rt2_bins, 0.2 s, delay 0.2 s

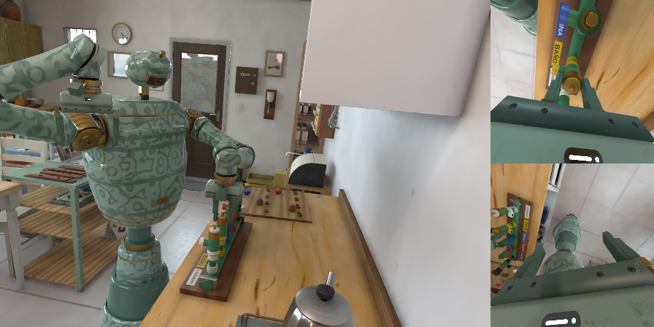R 251 -331 442, 0 0 -100, -50 -87 0, 110. L 448 -13 186, 0 0 -100, 89 45 0, 35. Base. Camera 999 -735 619, -53 80 -26, 82 57 8

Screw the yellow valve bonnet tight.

0 128 128 128 128 128 128 0 128 128 128 128 128 124 187 128 128 128
